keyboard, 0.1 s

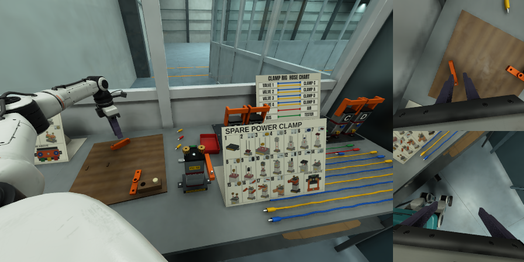R 363 213 -117, 0 100 0, 81 0 -59, 128. L -405 438 571, 1 100 -1, 72 -1 -69, 29. Base. Head 36 36. Camera 541, 0 59 81, 100 0 0

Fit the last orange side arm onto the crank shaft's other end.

L> a4 f7 w3 q1
